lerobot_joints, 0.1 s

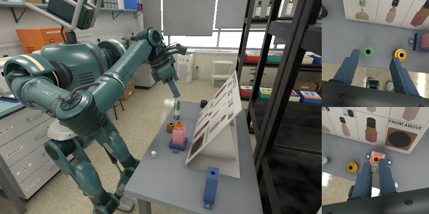R joints 87 17 -64 102 -109 99 48, 473 11 252, 38 22 -90, 52 -86 0, 13. L joints 69 55 -43 135 -104 111 66, 394 222 225, 44 0 -90, -2 -100 -1, 51. Torso joints 393. Base. Camera 654 -551 499, -35 81 -46, 92 39 -3
{"right_j1.pos": 86.7, "right_j2.pos": 17.1, "right_j3.pos": -63.6, "right_j4.pos": 102.3, "right_j5.pos": -108.7, "right_j6.pos": 99.0, "right_j7.pos": 47.5, "right_grip.pos": 11, "left_j1.pos": 69.1, "left_j2.pos": 54.8, "left_j3.pos": -43.5, "left_j4.pos": 135.1, "left_j5.pos": -104.5, "left_j6.pos": 110.8, "left_j7.pos": 65.6, "left_grip.pos": 46, "t1.pos": 392.6, "forward.pos": 0.0, "left.pos": 0.0, "turn_left.pos": 0.0}

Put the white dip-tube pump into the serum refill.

{"right_j1.pos": 86.2, "right_j2.pos": 15.2, "right_j3.pos": -65.0, "right_j4.pos": 99.6, "right_j5.pos": -110.5, "right_j6.pos": 97.4, "right_j7.pos": 46.7, "right_grip.pos": 0, "left_j1.pos": 69.2, "left_j2.pos": 54.8, "left_j3.pos": -43.5, "left_j4.pos": 135.1, "left_j5.pos": -104.5, "left_j6.pos": 110.9, "left_j7.pos": 65.7, "left_grip.pos": 46, "t1.pos": 392.6, "forward.pos": -0.1, "left.pos": -0.1, "turn_left.pos": 0.0}
